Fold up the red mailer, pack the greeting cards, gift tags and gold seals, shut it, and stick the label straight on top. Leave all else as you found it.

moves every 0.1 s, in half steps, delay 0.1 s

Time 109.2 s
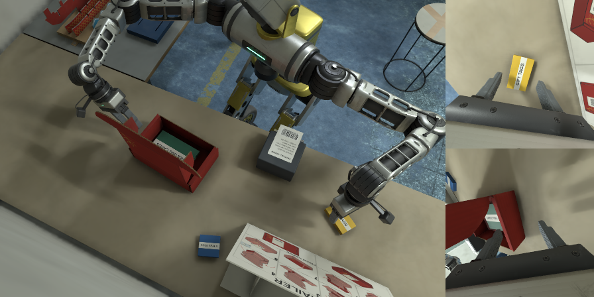C565 R423731383548582469431557545076e419688468 L581735309505599491411500454073e634698356

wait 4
L498498500
hold
L500500500
hold
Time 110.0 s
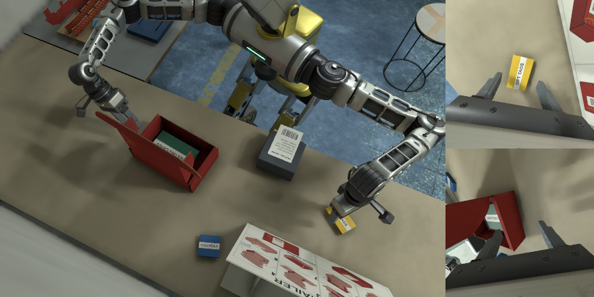C565 R423731383548582469431557545076e419688468 L581735309505599491411500454073e634698356

L500504500
L501524496
L501544492
L501550494
L500546498
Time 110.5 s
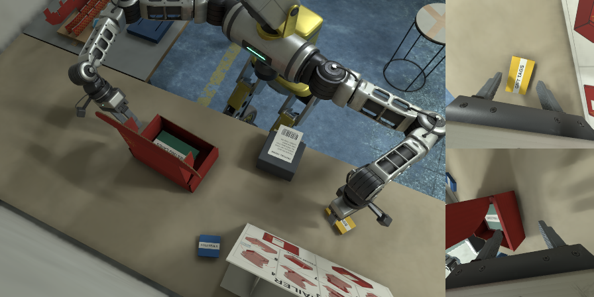C565 R423731383548582469431557545076e419688468 L581741308505599491411500454073e634698357

L500530502
L500514500
L500506500
hold
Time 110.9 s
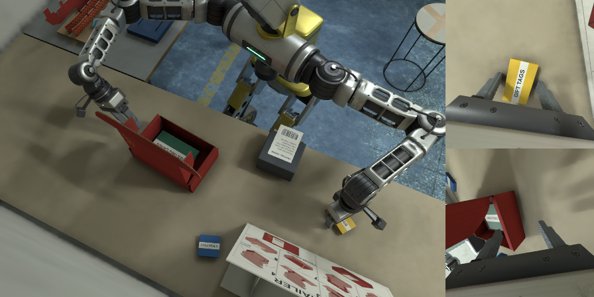C565 R423731383548582469431557545076e419688468 L581747308505599491411500454073e635698358

hold
L500500500500500500460
L500500500500500500460
L500500500500500500460
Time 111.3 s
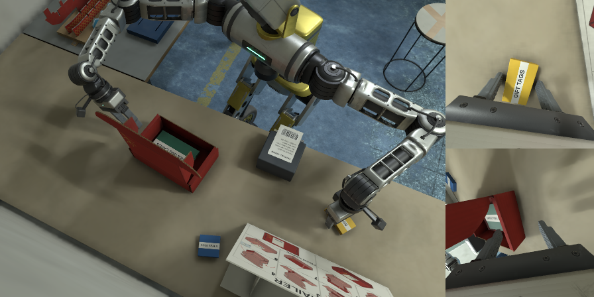C565 R423731383548582469431557545076e419688468 L581747308505599491411500454053e635698358

L500500500500500500490
L500500500500500500490
L500500500500500500490
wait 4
L500464500
L498426500500502500500
L491406504500506500500
